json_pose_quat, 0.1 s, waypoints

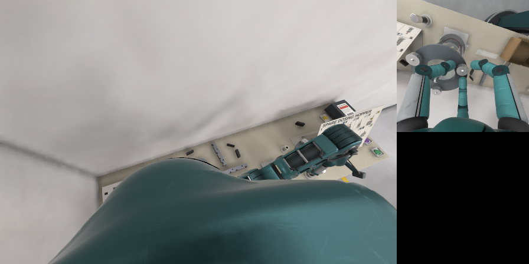R 106 -504 1105, 0 0 -100, 27 96 0, 36, tips 0 -26 152, 23 13 152, -23 13 152. Base. Head -20 62. Camera 91 -22 1700, 44 -16 -88, -34 -94 0
{"arm": {"position": [0.106, -0.504, 1.105], "rotation": [0.001, 0.136, 0.991, -0.001], "gripper": 0.036, "thumb": [0.000, -0.026, 0.152], "index": [0.023, 0.013, 0.152], "middle": [-0.023, 0.013, 0.152]}, "base": [0.000, 0.000, 0.000], "head": [-0.349, 1.081]}

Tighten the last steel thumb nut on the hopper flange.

{"arm": {"position": [0.106, -0.504, 1.101], "rotation": [0.001, 0.138, 0.990, -0.002], "gripper": 0.025, "thumb": [0.000, -0.020, 0.152], "index": [0.017, 0.010, 0.152], "middle": [-0.017, 0.010, 0.152]}}
